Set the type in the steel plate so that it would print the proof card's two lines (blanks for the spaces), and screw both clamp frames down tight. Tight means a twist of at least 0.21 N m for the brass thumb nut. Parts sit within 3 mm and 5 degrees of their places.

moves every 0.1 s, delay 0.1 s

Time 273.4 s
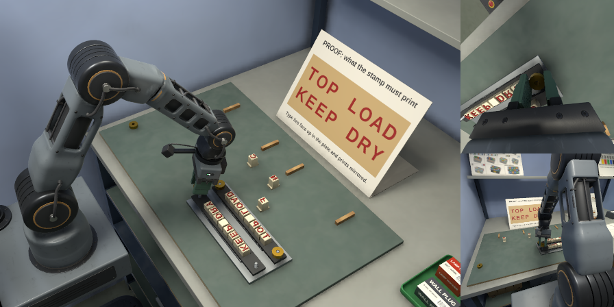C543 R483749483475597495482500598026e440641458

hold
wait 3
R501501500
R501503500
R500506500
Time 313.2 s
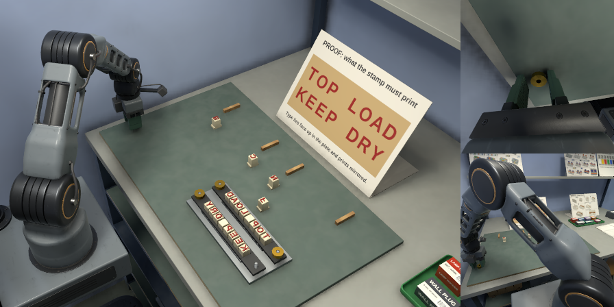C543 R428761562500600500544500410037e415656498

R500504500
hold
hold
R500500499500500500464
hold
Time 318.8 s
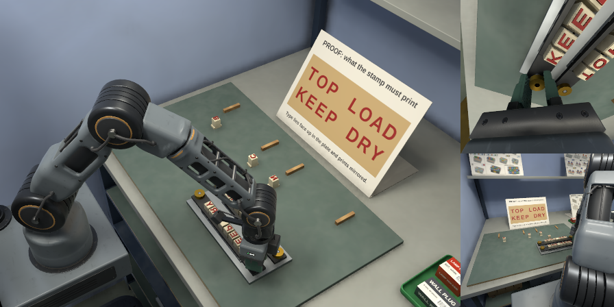C543 R517754428499600500532500595026e454648435

R500503500
R500502500
hold
hold
R500501500500522500500
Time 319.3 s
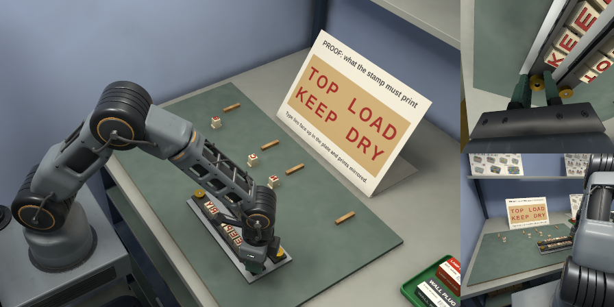C543 R517755428500600500532500595026e454648435

R500501500500543500500
R500501500501550500500
R500501500501551500500
R500502500501551501500
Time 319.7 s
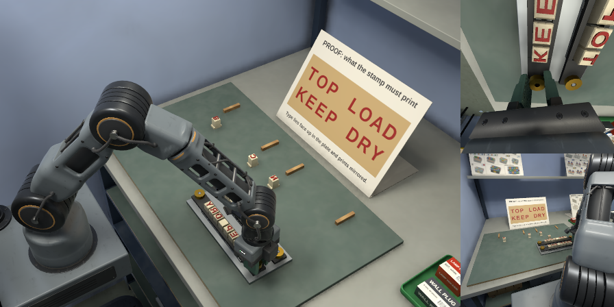C543 R517755428500600500581500559026e454648435

R500502500501551501500
R500502500500551500500
R500501500500551500500
R500501500501551501500
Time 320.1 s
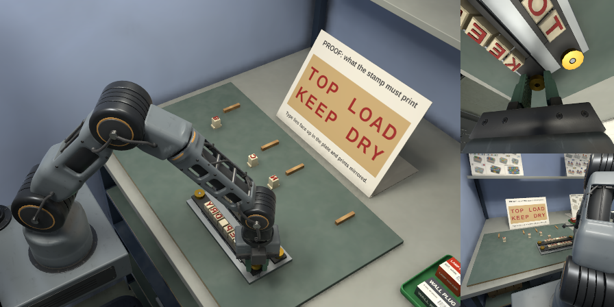C543 R517755428501600500599499485026e454648435

R500501500501551501500
R500501500500551501500
R500501500500551501500
R500501500501551501500
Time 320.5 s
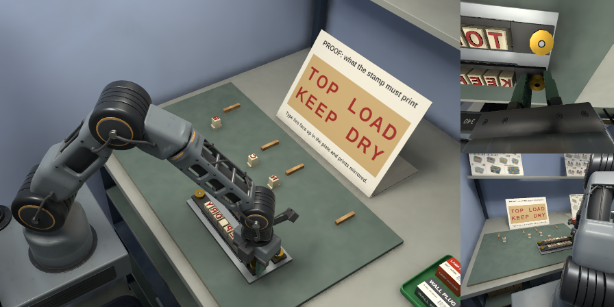C543 R517755428501600500560500420026e454648435

R500501500501551501500
R499501500501551501500
R499501500501550501500
R499501500501550501500
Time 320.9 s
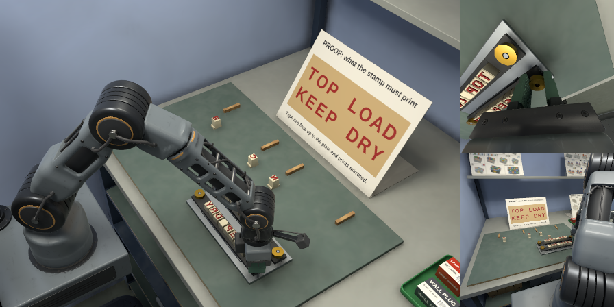C543 R517755428501600500486500401026e453648435

R499501500501551501500
R499501500501551501500
R499501500501551500500
R499501500501551500500
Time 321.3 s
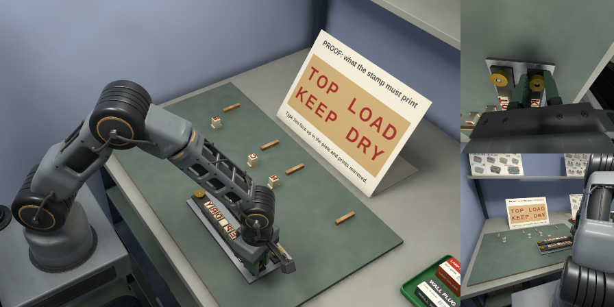C543 R517755428501600499421500439026e454648435

R500501500501551501500
R500501500501551501500
R500501500501551500500
R500501500500550500500
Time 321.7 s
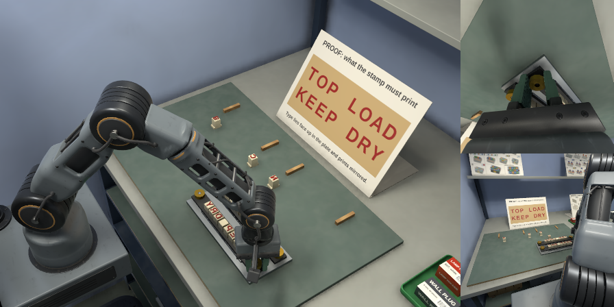C543 R517755428500600499401500512026e454648435

R500501500500551501500
R500501500501551501500
R500501500501551500500
R500501500500551501500
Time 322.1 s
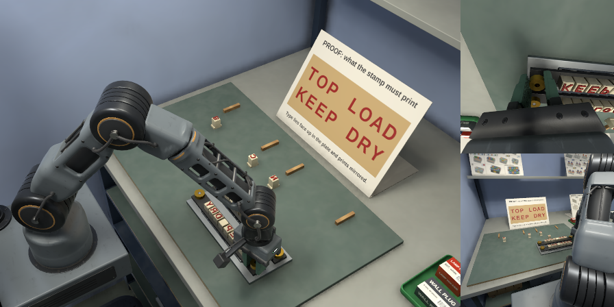C543 R517755428500600500438500578026e454648435

R500500500500547501500
R500500500501529500500
R500500500501510500500
hold
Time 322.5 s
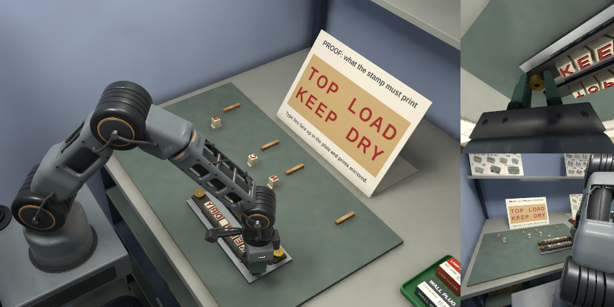C543 R517755428500600500488500599026e454648435

hold
R500501500500500500510
R500501500500500500509
hold
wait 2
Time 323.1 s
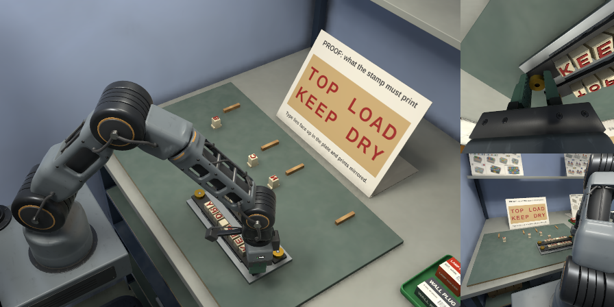C543 R517755428500600500489500599031e454648435

hold
R500499500500488500500
R500499500500467500500
R500499500500454500500
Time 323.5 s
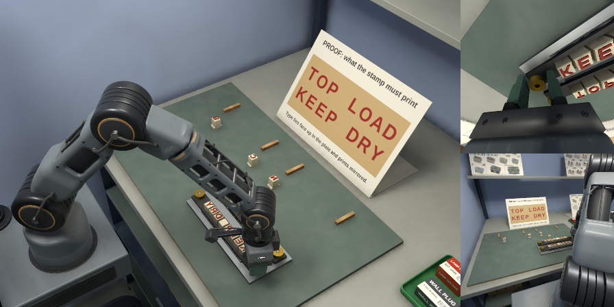C543 R517755428500600500474500597035e454648435

R500500500500450499500
R500500500500449499500
R500499500500449500500
R500499500500448500500
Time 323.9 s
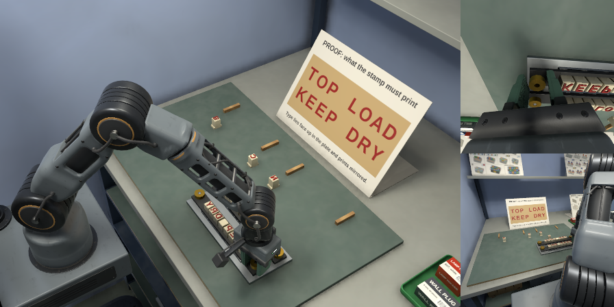C543 R517755428500600500414500552035e454648435

R500500500500448499500
R500500500500449500500
R500500500500449500500
R500500500500449500500
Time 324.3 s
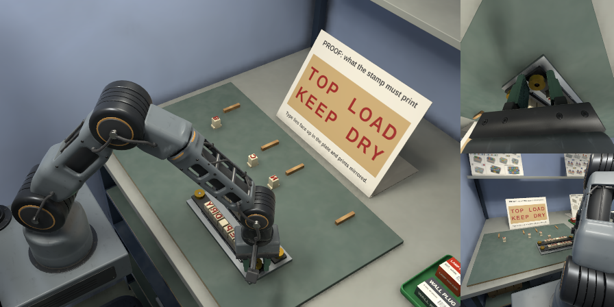C543 R517755428500600500403500476035e454648435

R500500500500449499500
R500500500500449499500
R500500500500449500500
R500500500499449500500
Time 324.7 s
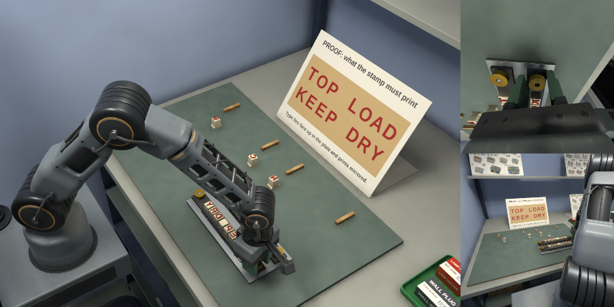C543 R517755428500600500448501414035e454648435

R500500500499449499500
R500500500500449500500
R500500500500448500500
R500500500500449500500
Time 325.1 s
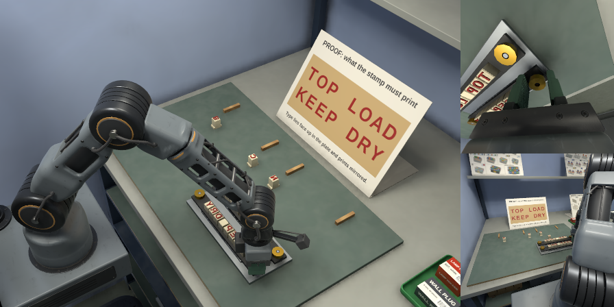C543 R517755428500600500524500403035e454648435

R500500500500449500500
R500500500500449499500
R500500500500449499500
R500500500500449499500
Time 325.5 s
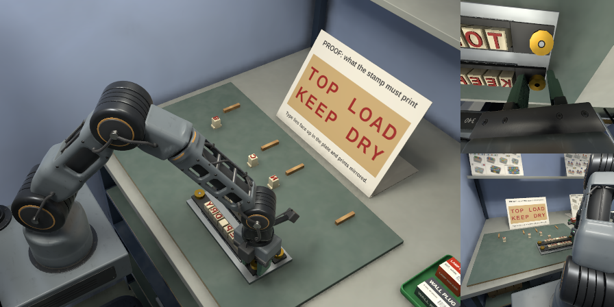C543 R517755428500600500586500448035e454648435

R500500500499449500500
R500500500499449500500
R500500500500449499500
R500500500500449499500
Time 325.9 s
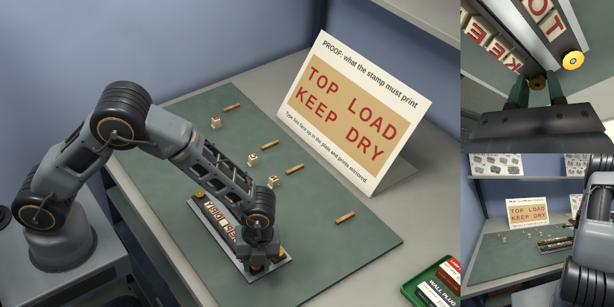C543 R517755428500600500597500524035e454648435

R500500500500448500500
R500500500500460500480
R500500500500482500500
R500500500500496500500
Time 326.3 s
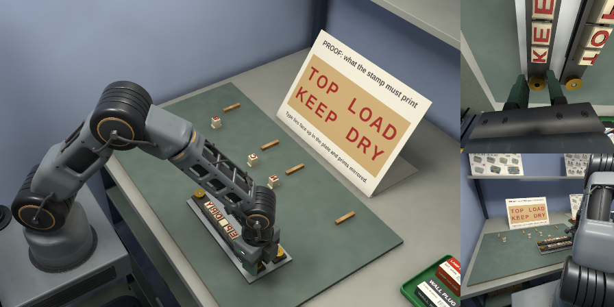C543 R517755428500600500563500578035e454648435

hold
R500500500
hold
R500500500500512500500
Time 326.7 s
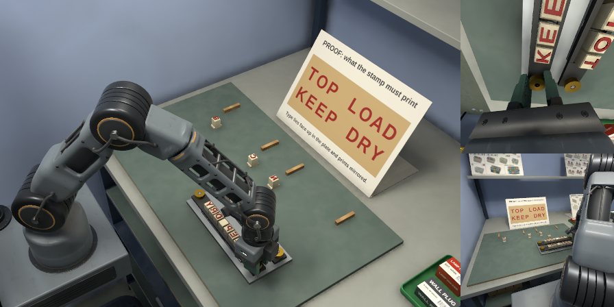C543 R517755428500600500562500578026e454648435

R500500500500533500500
R500500500500547500500
R500500500500550500500
R500500500500551501500
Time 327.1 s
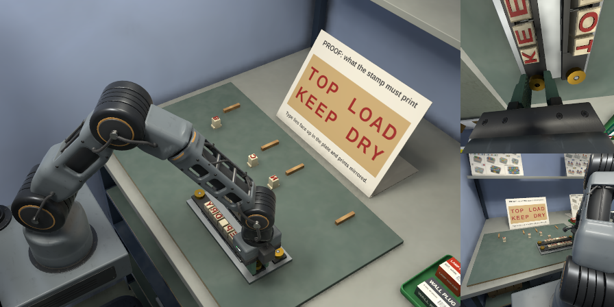C543 R517755428500600500593500537026e454648435

R500500500500551501500
R500500500500551500500
R500500500501551501500
R500499500501552501500
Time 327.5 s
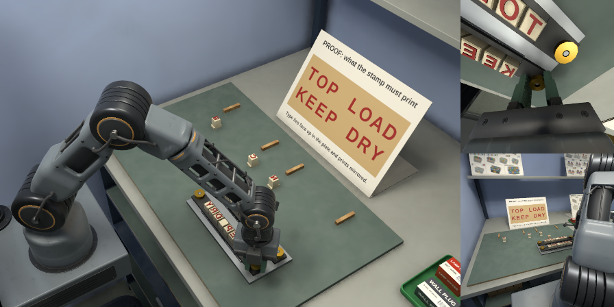C543 R517755428501600500592499461026e454648435

R500499500500551501500
R500499500500551501500
R500499500501552501500
R500499500501551500500
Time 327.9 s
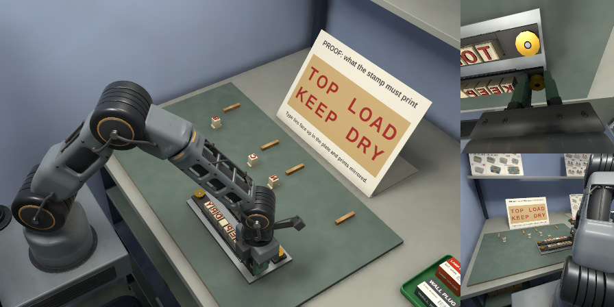C543 R517755428500600500537500407026e454648435

R500499500501551500500
R500499500501551501500
R500499500501552501500
R500499500501551500500
